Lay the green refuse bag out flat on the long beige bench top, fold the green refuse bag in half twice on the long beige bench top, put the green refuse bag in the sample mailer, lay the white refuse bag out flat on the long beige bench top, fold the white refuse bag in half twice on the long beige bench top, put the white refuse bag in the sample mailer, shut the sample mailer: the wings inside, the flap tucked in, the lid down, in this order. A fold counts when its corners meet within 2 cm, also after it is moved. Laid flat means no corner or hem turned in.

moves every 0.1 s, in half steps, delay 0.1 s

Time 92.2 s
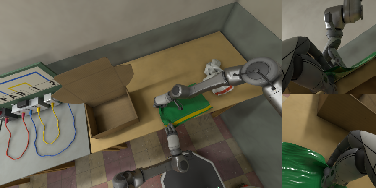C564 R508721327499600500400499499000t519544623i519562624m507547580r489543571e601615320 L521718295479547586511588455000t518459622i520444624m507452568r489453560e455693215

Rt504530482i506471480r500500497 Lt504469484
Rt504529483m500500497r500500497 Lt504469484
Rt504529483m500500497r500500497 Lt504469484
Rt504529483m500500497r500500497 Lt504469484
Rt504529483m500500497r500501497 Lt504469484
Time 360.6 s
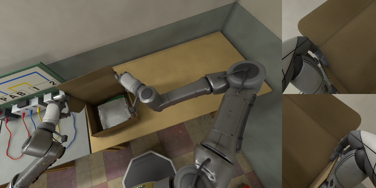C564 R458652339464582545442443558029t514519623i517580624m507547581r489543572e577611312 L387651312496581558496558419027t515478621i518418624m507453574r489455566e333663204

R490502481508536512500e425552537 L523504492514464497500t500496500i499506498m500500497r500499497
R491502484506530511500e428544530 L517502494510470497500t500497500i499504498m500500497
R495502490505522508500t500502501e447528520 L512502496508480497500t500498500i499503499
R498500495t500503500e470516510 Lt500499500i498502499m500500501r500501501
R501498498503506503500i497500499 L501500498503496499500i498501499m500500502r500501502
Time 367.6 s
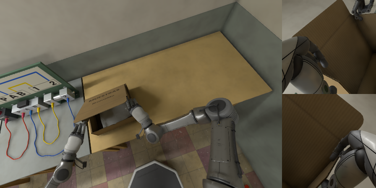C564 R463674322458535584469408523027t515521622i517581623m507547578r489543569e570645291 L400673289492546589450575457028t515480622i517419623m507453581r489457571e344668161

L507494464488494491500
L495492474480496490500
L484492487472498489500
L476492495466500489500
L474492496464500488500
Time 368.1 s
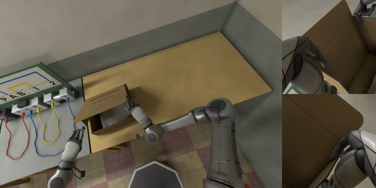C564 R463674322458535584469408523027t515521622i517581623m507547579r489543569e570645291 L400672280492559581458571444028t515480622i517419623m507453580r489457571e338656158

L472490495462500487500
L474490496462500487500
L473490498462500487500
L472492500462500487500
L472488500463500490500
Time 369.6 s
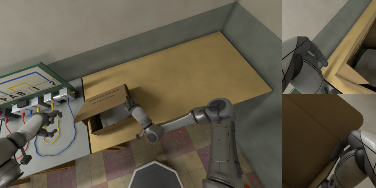C564 R463674322458535584468408523027t515521622i517581623m507547579r489543569e570645291 L385641287506598520476521405035t514485626i516414627m507453580r489457571e337581174

L583446552495488502500e535464591
L587460553497490501500e541468593
L591480553499492502500e544480597
L593498553502492501500e545494599
L595510554502494501500e551502601
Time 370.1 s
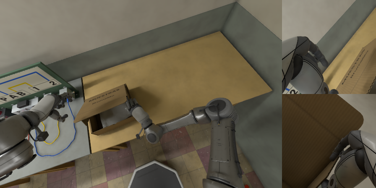C564 R463674322458535584469408523027t515521622i517581623m507547579r489543569e570645291 L406629301503599516485517403035t514485626i516414627m507453580r489457571e347572197

L596516552502494501500e555508601
L596516552503494499500e561512597
L596516552503494499500e565514592
L593518549e570514585
L580520538502496501500
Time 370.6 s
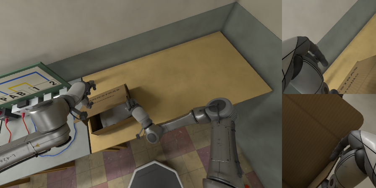C564 R463674322458535584469408523027t515521622i517582623m507547579r489543569e570645291 L431633316501599517491517402035t514485626i516414627m507453580r489457571e362573223

L559520519
L539520500503498499500
L519522484
L507522477503500499500
L504518478
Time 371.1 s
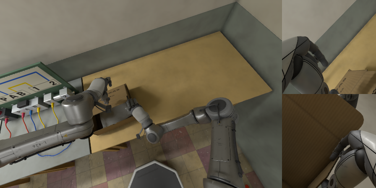C564 R463674322458535584469408523027t515521622i517582623m507547579r489543569e571645291 L446638321501598517493517402035t514485626i516414627m507453580r489457571e372577234

L504512484
hold
hold
hold
hold
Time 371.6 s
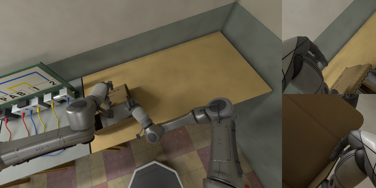C564 R463674322458535584469408523027t515521622i517582623m507547579r489543569e571645291 L447642318501598518493518402035t514485626i516414627m507453580r489457571e371579234

hold
L499498497
L496498499
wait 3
Re504510495
Re519538479
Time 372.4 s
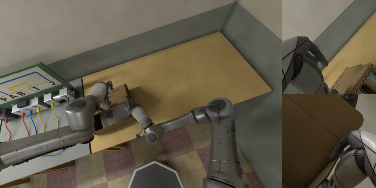C564 R463674322458535584469408523027t515521622i517581623m507547579r489543569e571645291 L446642318501598518493518402035t514485626i516414627m507453580r489457571e371579234

Re530564462
Re532576452
Re527580446
Re521582442
Re515582439
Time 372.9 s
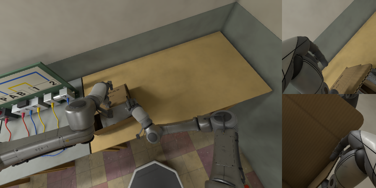C564 R463674322458536583468408523027t515521622i517581623m507547579r489543569e577660281 L446642318501598518493518402035t514485626i516414627m507453580r489457571e371579234

Re508582436
Re501582432
Re492582426
Re485582423
R501498498502498501500e483568433
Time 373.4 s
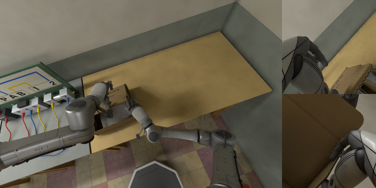C564 R463674322458536583468408523027t515521622i517581623m507547579r489543569e579681264 L446642318501598518493518402035t514485626i516414627m507453580r489457571e371579234

R500498500504494495500e498528467
R502498501504488489500
R502496501505482481500
R500494500507476477500r500500501
R499494502508474473500t500499500m500500502r500500502
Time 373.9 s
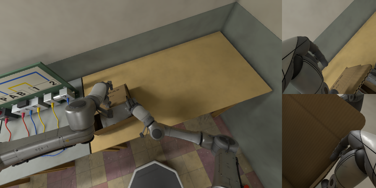C564 R463674323454538580456412516027t515521622i517581623m507547579r489543569e582685258 L446642318501598518493518402035t514485626i516414627m507453580r489457571e371579234

R500494500508476473500
R501494496508478475500
R504494491504480478500i500501500
R505496481502486484500e521458517
R509494471502492490500e519470507
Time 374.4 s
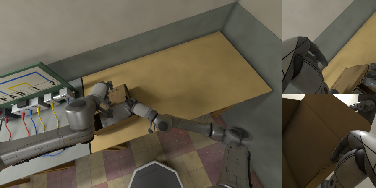C564 R464674322447544573436423500028t515521622i517581623m507547580r489543571e590671265 L446642318501598518493518402035t514485626i516414627m507453580r489457571e371579234

R510494463e517480500
R512496458499500497500e517488494
R515496456496504500500e515496489
R517496457495504502500e517498485
R518494464490500503500e518492486
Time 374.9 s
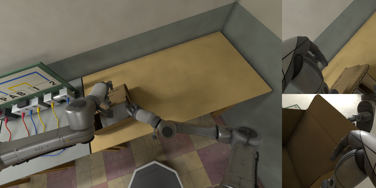C564 R468673312448547572434425501028t515521622i517582623m507547580r489543571e596665265 L447642318501598518493518402035t514485626i516414627m507453580r489457571e371579234

R518496475486494503500e523484490
R518496492480486501500e526474493
R517496505475478499500
R517494511473474498500
R518496514471474497500
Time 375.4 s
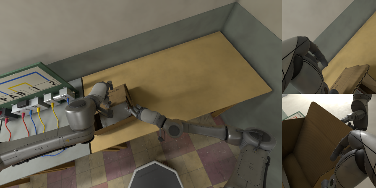C564 R473673309440557556434425506028t515521622i517582623m507547580r489543571e603660261 L447642318501598518493518402035t514485626i516414627m507453580r489457571e371579234

R518496514471474497500
R517496511471474497500
R517498511473474498500
R516498513473474498500
R516498513471474497500
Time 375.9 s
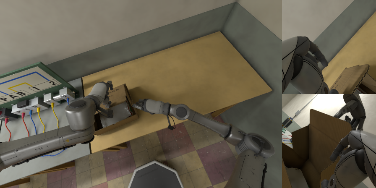C564 R477673311432569524431429509028t515521622i517582623m507547580r489543571e603667256 L447642318501598518493518402035t514485626i516414627m507453580r489457571e371579234

R515496512471474497500
R515496512473474498500
R515498512473476498500
R515498512474476496500
R514498514474476496500
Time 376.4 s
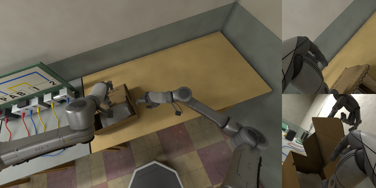C564 R482673314432572489427432510028t515521622i517582623m507547580r489543571e599664263 L447642318501598518493518402035t514485626i516414627m507453580r489457571e371579234

R510502513471482497500
R506504513471492497500t500497501i500502501
R501506513473506498500t499494505i500506505
R498508512477514498500t498491508i500508508
R498506506487510499500t498490508i500509509
